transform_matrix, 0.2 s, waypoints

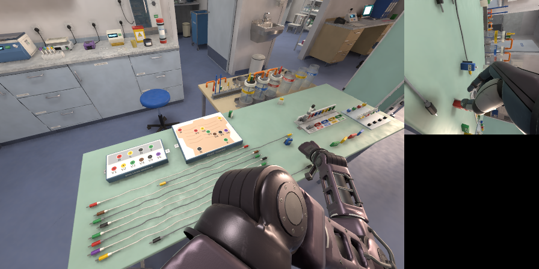R -93 -656 922, -37 -57 -74, 83 -55 1, 8, tips 12 25 104, 13 53 105, 5 37 63, -8 34 55, -18 33 50. Base. Head -56 48. Camera 91 -69 1481, 37 -56 -74, -83 -55 0
matrix: 0.416 0.832 -0.366 -0.093 0.611 -0.554 -0.565 -0.656 -0.673 0.011 -0.739 0.922; gripper: 0.008; thumb: 0.012 0.025 0.104; index: 0.013 0.053 0.105; middle: 0.005 0.037 0.063; ring: -0.008 0.034 0.055; little: -0.018 0.033 0.050
base: 0.000 0.000 0.000
head: -0.986 0.830

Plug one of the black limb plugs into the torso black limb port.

matrix: 0.394 0.835 -0.385 -0.130 0.594 -0.550 -0.587 -0.643 -0.702 0.003 -0.712 0.897; index: 0.013 0.054 0.105; middle: 0.005 0.037 0.062; little: -0.017 0.032 0.050
base: 0.000 0.000 0.001
